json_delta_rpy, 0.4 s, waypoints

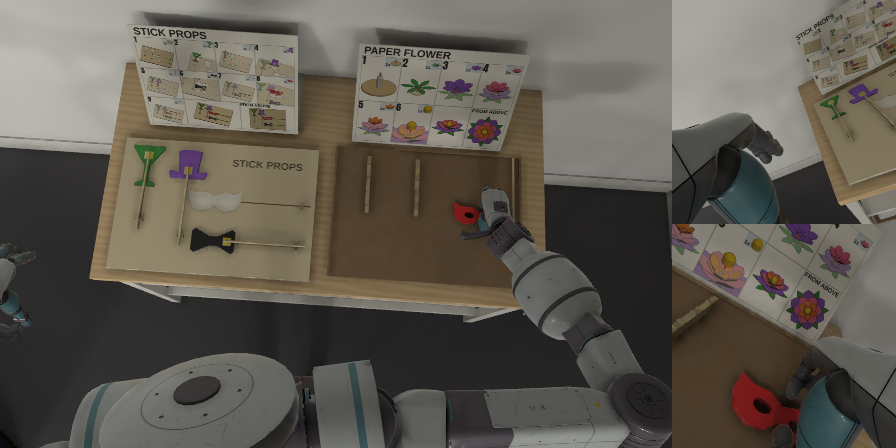R 490 -629 19, 0 0 -100, 95 -32 0, 20, tips 24 30 134, 25 87 135, 9 54 93. L 403 465 271, 0 0 -100, -100 0 0, 119, tips 21 14 152, 30 -130 154, 6 -130 154. Base. Camera 162 -167 1504, 23 -4 -97, -13 -99 1

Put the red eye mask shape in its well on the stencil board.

{"right": {"position": {"x": 0.6, "y": 0.1, "z": -10.4}, "rotation": {"roll": -0.2, "pitch": 0.2, "yaw": 0.1}, "thumb": {"thumb_x": 0.0, "thumb_y": -0.2, "thumb_z": 0.0}, "index": {"index_x": 0.2, "index_y": 0.5, "index_z": 0.3}, "middle": {"middle_x": 0.0, "middle_y": 0.0, "middle_z": 0.1}}, "left": {"position": {"x": 0.1, "y": 0.0, "z": -0.1}}, "base": {"forward": -0.1, "left": 0.0, "turn_left": 0.0}}
